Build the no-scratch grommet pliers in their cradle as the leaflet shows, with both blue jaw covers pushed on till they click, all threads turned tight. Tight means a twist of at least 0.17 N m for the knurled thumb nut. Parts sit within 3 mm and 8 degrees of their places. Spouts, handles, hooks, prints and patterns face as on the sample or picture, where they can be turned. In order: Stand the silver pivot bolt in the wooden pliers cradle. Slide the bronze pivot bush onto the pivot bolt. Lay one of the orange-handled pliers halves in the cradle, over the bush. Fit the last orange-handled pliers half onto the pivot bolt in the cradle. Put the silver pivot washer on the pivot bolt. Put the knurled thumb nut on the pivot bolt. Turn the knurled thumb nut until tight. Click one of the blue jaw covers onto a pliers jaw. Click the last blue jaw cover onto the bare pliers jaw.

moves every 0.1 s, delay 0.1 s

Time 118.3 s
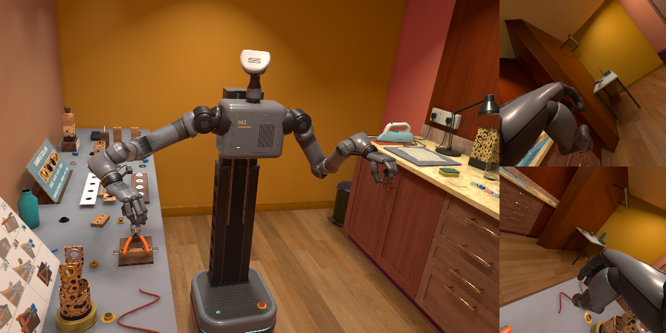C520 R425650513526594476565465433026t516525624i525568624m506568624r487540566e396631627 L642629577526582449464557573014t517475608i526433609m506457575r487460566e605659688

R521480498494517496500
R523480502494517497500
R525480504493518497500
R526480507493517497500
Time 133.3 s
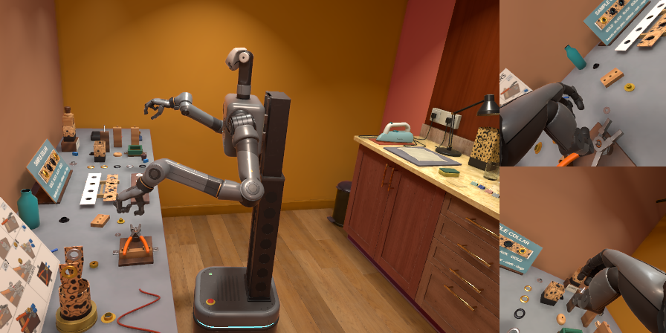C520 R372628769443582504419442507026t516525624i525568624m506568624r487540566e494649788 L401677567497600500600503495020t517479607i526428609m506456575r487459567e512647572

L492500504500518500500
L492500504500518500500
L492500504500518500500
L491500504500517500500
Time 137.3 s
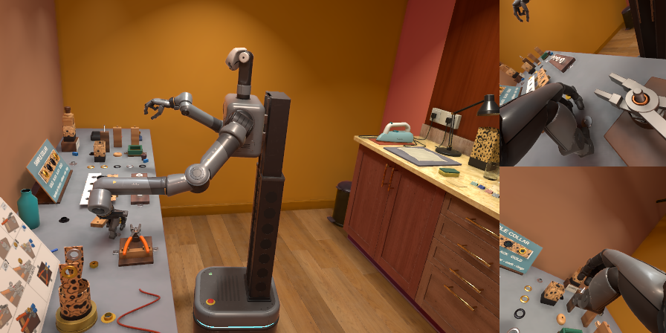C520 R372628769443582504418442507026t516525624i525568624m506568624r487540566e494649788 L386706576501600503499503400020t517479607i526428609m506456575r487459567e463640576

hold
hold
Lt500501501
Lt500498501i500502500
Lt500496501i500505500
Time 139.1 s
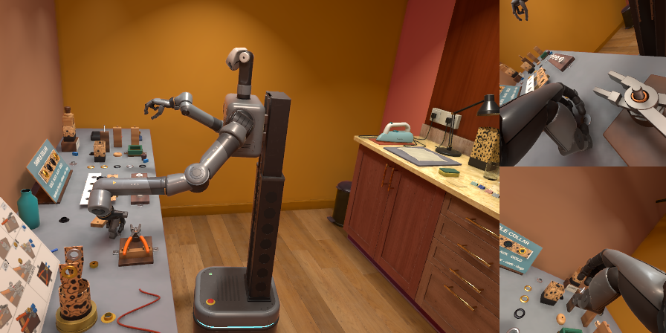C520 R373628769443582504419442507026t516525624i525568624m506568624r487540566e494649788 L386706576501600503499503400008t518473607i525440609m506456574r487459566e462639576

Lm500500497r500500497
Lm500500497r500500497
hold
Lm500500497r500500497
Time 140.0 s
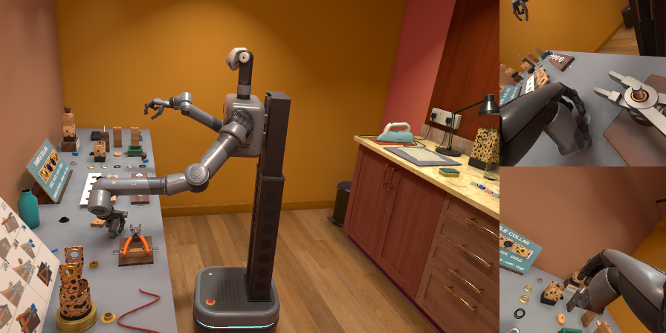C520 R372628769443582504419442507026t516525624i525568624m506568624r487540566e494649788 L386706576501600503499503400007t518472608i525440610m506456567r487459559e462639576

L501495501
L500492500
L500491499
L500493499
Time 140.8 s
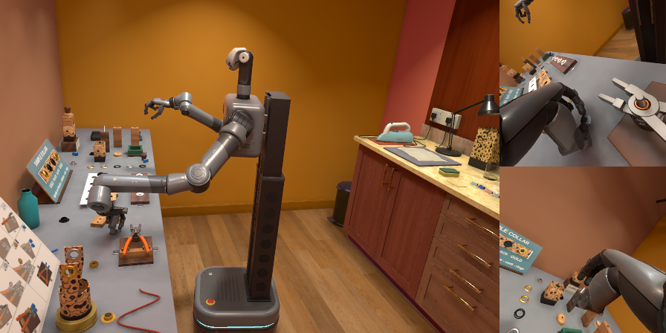C520 R372628769443582504419442507026t516525624i525568624m506568624r487540566e494649788 L386702576501600503499503400008t518472608i525440609m506455565r487458558e464639575

hold
L500495500
L500489500
L500482500
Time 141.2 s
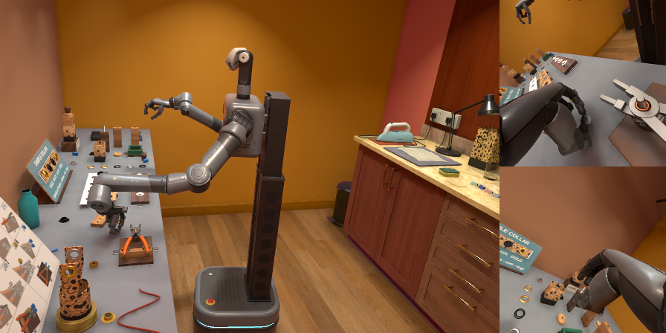C520 R372628769443582504418443507026t516525624i525568624m506568624r487540566e494649788 L386700576501600503499503400008t518472608i525440609m506455565r487458558e464639574

L501476500500499500500
L502465499500496500500
L503458498500492500500
L505463496500487500500e520493483
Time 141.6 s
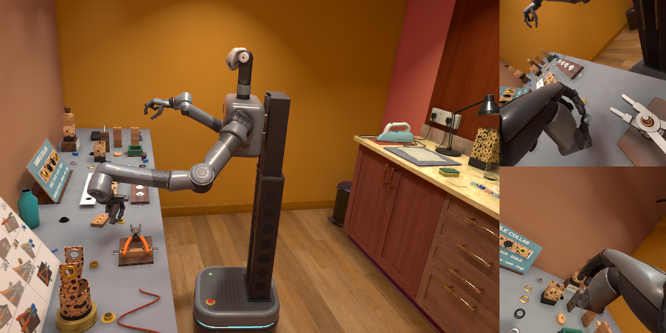C520 R372628769443582504418443507026t516525624i525568624m506568624r487540566e494649788 L387685576500600503506503400008t518472608i525440609m506455565r487458558e469636570

L507475495500483500500
L508487494500482500500
L507494494501482500500
L507498495501481500500
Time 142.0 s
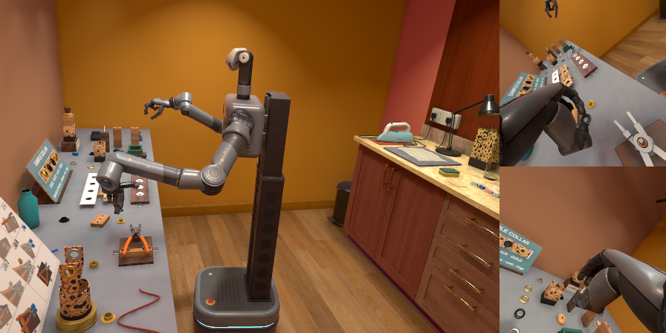C520 R372628769443582504419442507026t516525624i525568624m506568624r487540566e494649788 L390678574500600503531503405008t518472608i525440609m506455565r487458558e480636565

L507500495500481500500
L508501495499481500500
L507500495500481500500
L507500494500482500500
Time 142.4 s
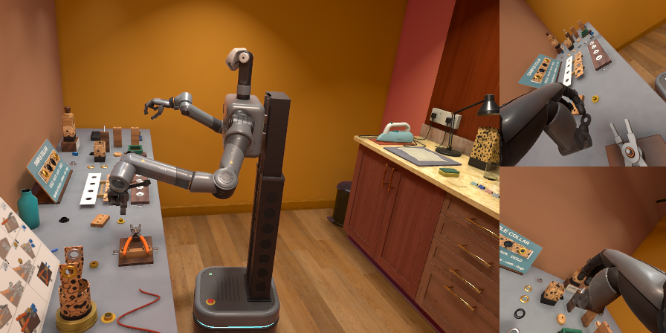C520 R372628769443582504419442507026t516525624i525568624m506568624r487540566e494649788 L393678572499600502555502416008t518472608i525440609m506455565r487458558e489638564

L507501494500482500500
L508501495500482500500
L508500495500481500500
L507500495499481500500
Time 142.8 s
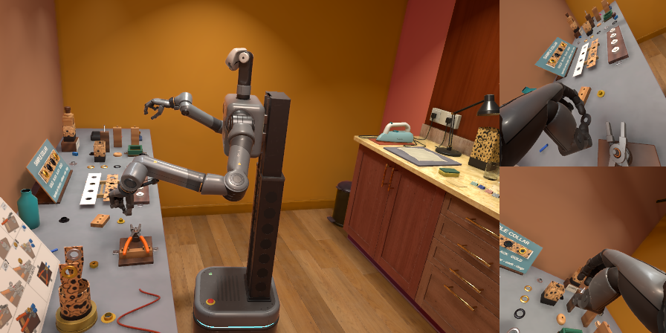C520 R372628769443582504418442507026t516525624i525568624m506568624r487540566e494649788 L397678569499600502578502437008t518472608i525440609m506455565r487458558e501639564

L507500495499482500500
L507500495500482500500
L507500495500481500500
L507500495500481500500
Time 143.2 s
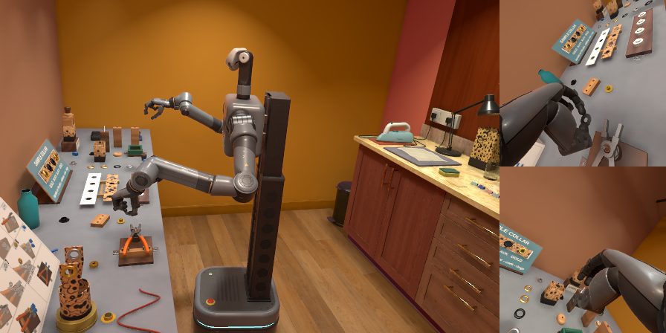C520 R372628769443582504418442507026t516525624i525568624m506568624r487540566e494649788 L399678568499600501591502458008t518472608i525440609m506455565r487458558e507640565

L508500495500481500500
L508500495499481500500
L507501495499482499500
L507501495500482499500
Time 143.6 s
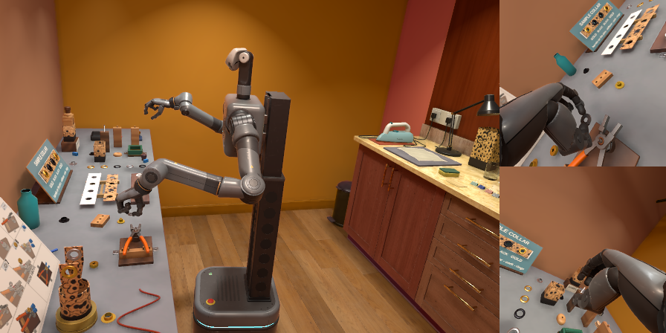C520 R372628769443582504419442507026t516525624i525568624m506568624r487540566e494649788 L403678565499600500599501489008t518472608i525440609m506455565r487458558e515643569

L507500495500481500500
L507500495500481500500
L507501496500482499500
L507505496500482499500
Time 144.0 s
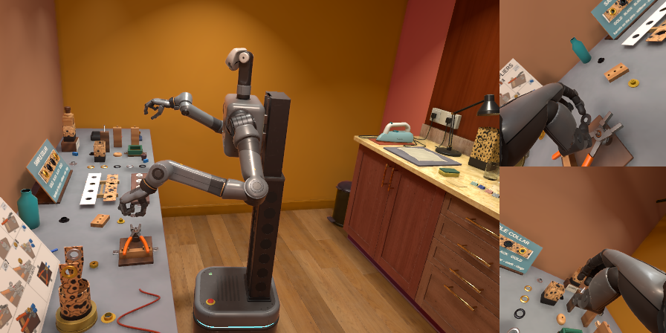C520 R372628769443582504419442507026t516525624i525568624m506568624r487540566e494649788 L406678563500600500598500518008t518472608i525440609m506455565r487458558e518647573

L506510496499483500500
L504516497499489500500
L502519499500495500500
L501515500
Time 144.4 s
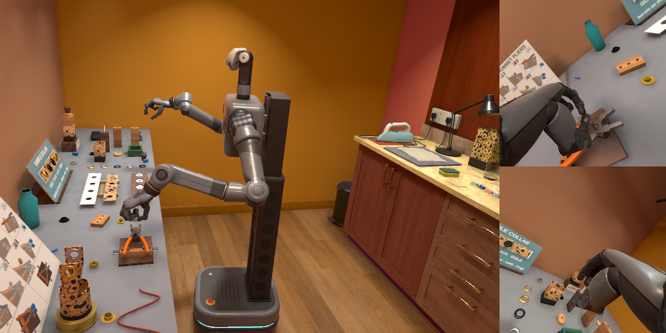C520 R372628769443582504419442507026t516525624i525568624m506568624r487540566e494649788 L408684562499600500594501535008t518472608i525440609m506455565r487458558e520651577

L501508499
L500503500
hold
L500501500
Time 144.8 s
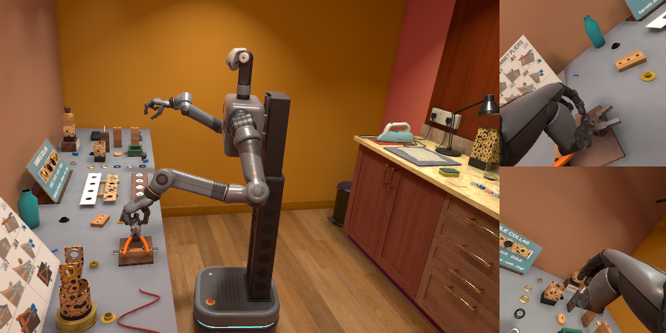C520 R372628769443582504419442507026t516525624i525568624m506568624r487540566e494649788 L408686562500600500594501535008t518472608i525440609m506455565r487458558e520651578

L500501500
hold
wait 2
L500502500500500499500
L500505499
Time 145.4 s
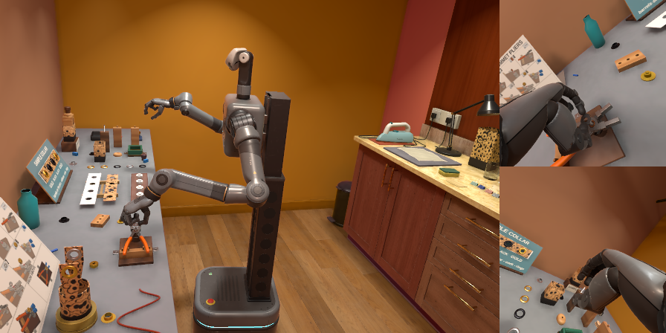C520 R372628769443582504419442507026t516525624i525568624m506568624r487540566e494649788 L408687562500600500594500535008t518472608i525440609m506455565r487458558e520652578

L500507499
L500508500
L501508500
L500507500
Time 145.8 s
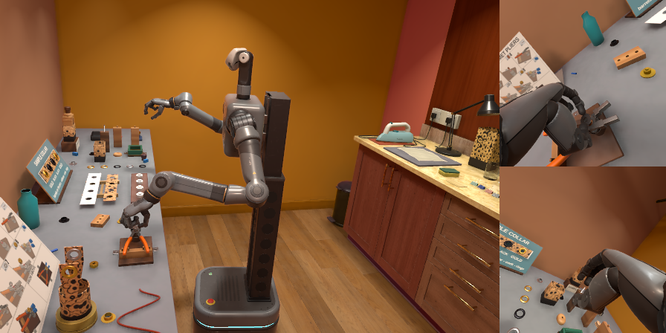C520 R372628769443582504419442507026t516525624i525568624m506568624r487540566e494649788 L408690562501600500594500535008t518472608i525440609m506455565r487458558e520652579

L500506500
L500506500
hold
hold
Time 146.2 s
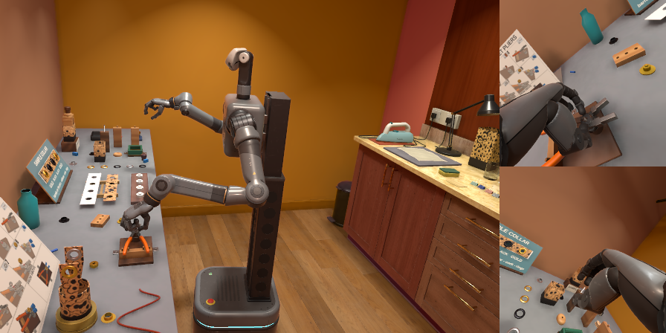C520 R372628769443582504419442507026t516525624i525568624m506568624r487540566e494649788 L408693562500600500594500535008t518472608i525440609m506455565r487458558e520653579

hold
Lt500499499i500502499
Lt500501500i500501500
Li500499500
Lt500502500i500498500
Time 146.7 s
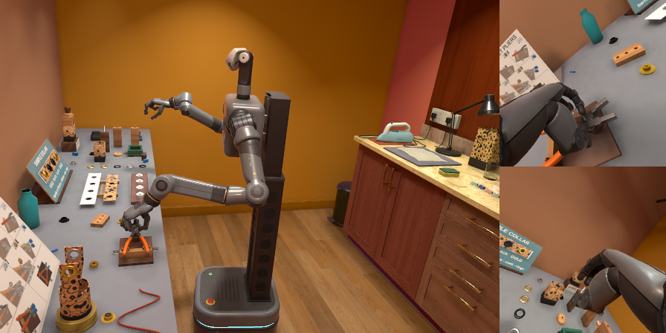C520 R372628769443582504419442507026t516525624i525568624m506568624r487540566e494649788 L408693562500600500594500535008t518472608i525440610m506455565r487458558e520653579

Lt500503500i500495500m500500501r500500501
Lt500508501i501490500m500501505r500501504
Lt500507500i501489500m500500506r500501505
Lt500504500m500500506r500501506
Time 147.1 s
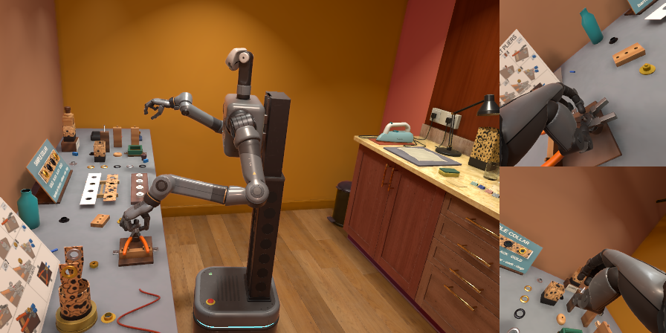C520 R372628769443582504419442507026t516525624i525568624m506568624r487540566e494649788 L408693562500600500594500535017t517478608i526433610m506456568r487459560e520653579

Lm500500505r500501505
hold
Li500500499m500500502r500500502
L500499500m500500501
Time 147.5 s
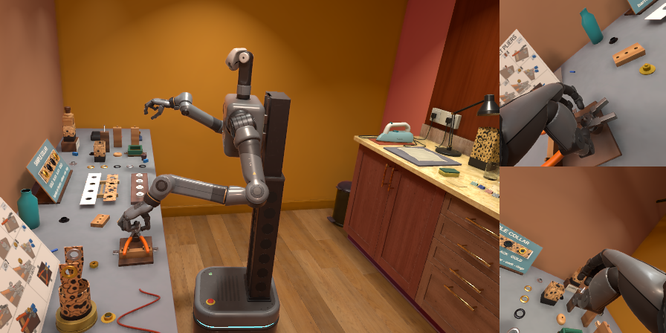C520 R372628769443582504419442507026t516525624i525568624m506568624r487540566e494649788 L408693562500600500594500535022t517480608i526427609m506456574r487460566e520653579

L500496500m500500501
L500490500
L500483500
L500476500
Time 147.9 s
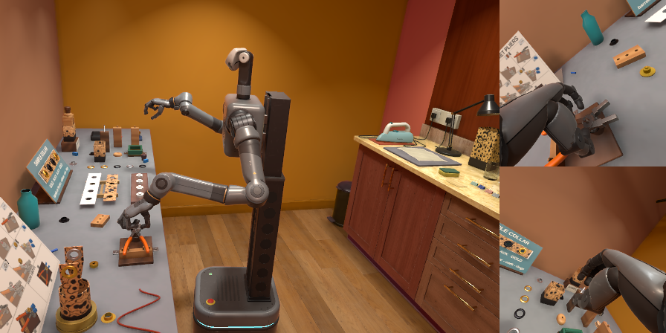C520 R372628769443582504419442507026t516525624i525568624m506568624r487540566e494649788 L408689562500600500594500535022t517480608i526427609m506456575r487460567e520652578

L500474500
L500476500
L500483499
L500492500
